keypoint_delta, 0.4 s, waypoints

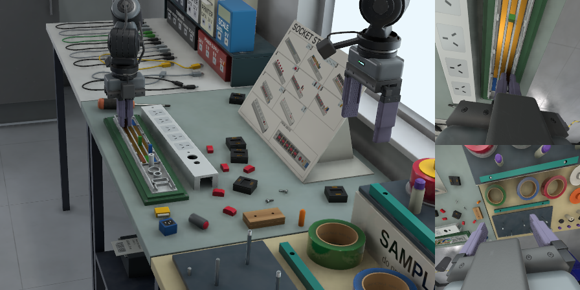R 276 472 1069, 0 100 0, 34 0 -94, 94. L -201 743 1621, 0 100 -1, -94 0 -34, 8. Base. Camera 786, 2 44 90, 100 -5 0

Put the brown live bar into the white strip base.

R500500500 L500502499488500499511499508 B500500500
